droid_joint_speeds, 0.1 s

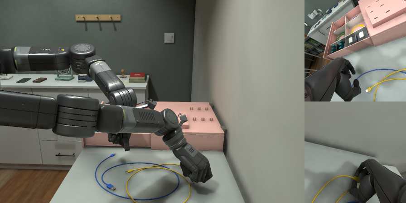R joints 81 4 -106 38 -123 64 -84, 690 -135 817, 6 6 -100, 71 -71 0, 4, tips 18 33 107, 18 59 109, 7 44 64, -10 41 57, -21 40 52. L joints 93 4 -110 74 -90 96 -14, 481 29 864, 2 -20 -98, 11 -97 20, 7, tips 18 -31 106, 18 -63 108, 6 -44 74, -10 -40 66, -22 -39 59. Torso joints 296. Base. Camera 396 -820 1324, 20 93 -31, 98 -21 0

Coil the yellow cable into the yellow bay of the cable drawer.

[0.30, 0.37, 0.26, 0.26, 0.49, 0.14, -0.95, 1.00, 0.000, 0.000, 0.000, 0.000, 0.000, 0.000, 0.000, 0.000, 0.000, 0.000, 0.000, 0.000, 0.000, 0.000, 0.000, -0.05, -0.41, -0.13, -0.36, -0.01, 0.24, -0.04, 0.93, 0.000, 0.000, 0.000, 0.000, 0.000, 0.000, 0.000, 0.000, 0.000, 0.000, 0.000, 0.000, 0.000, 0.000, 0.000, 0.000, 0.000, 0.000, 0.00]
